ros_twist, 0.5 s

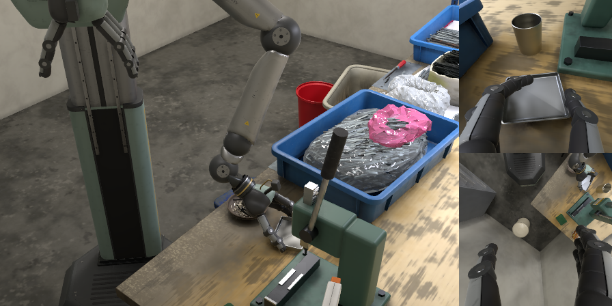R 551 102 598, 0 0 -100, 0 100 0, 126, tips 0 -75 145, 23 74 147, 0 74 147, -23 74 147. L 381 502 27, 37 69 -63, 83 -55 -12, 107, tips 0 61 150, 23 -13 146, 0 -64 148, -23 -63 151. Camera 1401 271 987, -82 6 -57, 9 100 -2

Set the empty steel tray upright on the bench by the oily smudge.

right_twist: {linear: {x: 0.000, y: 0.000, z: 0.000}, angular: {x: 0.00, y: 0.00, z: 0.00}}
right_gripper: {position: 0.126}
right_thumb: {thumb_x: 0.000, thumb_y: 0.000, thumb_z: 0.000}
right_index: {index_x: 0.000, index_y: 0.000, index_z: 0.000}
right_middle: {middle_x: 0.000, middle_y: 0.000, middle_z: 0.000}
right_ring: {ring_x: 0.000, ring_y: 0.000, ring_z: 0.000}
left_twist: {linear: {x: 0.000, y: 0.000, z: 0.000}, angular: {x: 0.00, y: 0.00, z: 0.00}}
left_gripper: {position: 0.123}
left_thumb: {thumb_x: 0.000, thumb_y: 0.043, thumb_z: -0.012}
left_index: {index_x: 0.000, index_y: -0.056, index_z: 0.008}
left_middle: {middle_x: 0.000, middle_y: -0.021, middle_z: -0.004}
left_ring: {ring_x: 0.000, ring_y: -0.045, ring_z: -0.016}
